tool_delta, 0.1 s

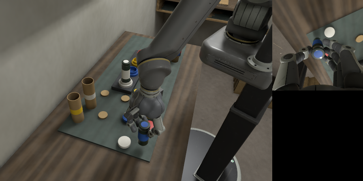R 60 583 450, -1 100 0, -70 0 72, 37, tips 0 -30 176, 30 24 177, 0 30 179, -30 24 177. Base. Camera 720, 3 67 74, 100 -5 0

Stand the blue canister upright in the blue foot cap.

R474525468500500500485t500505498i500500500m500492498r500500500 B500500500
